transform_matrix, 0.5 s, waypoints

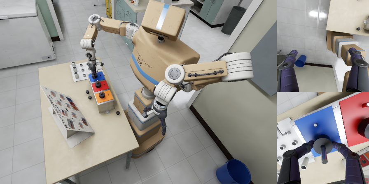R 319 -379 158, 0 0 -100, 55 83 0, 38, tips 0 -27 145, 0 27 146. L 287 333 443, 0 0 -100, 0 -100 0, 126, tips 0 74 146, 0 -74 147. Base. Camera 601 535 1093, -42 -47 -78, -82 57 10
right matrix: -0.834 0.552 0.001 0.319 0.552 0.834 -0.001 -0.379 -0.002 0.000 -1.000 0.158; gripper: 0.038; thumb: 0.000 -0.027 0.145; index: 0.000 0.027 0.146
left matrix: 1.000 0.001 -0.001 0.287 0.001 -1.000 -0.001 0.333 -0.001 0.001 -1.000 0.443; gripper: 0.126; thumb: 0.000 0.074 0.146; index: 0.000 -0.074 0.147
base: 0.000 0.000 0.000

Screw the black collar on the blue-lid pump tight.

right matrix: -0.611 0.792 0.000 0.319 0.792 0.611 -0.002 -0.379 -0.002 -0.001 -1.000 0.158; gripper: 0.023; thumb: 0.000 -0.001 0.136; index: 0.000 -0.009 0.130
left matrix: 1.000 0.001 -0.001 0.287 0.001 -1.000 0.000 0.333 -0.001 0.000 -1.000 0.443; thumb: 0.000 0.075 0.146
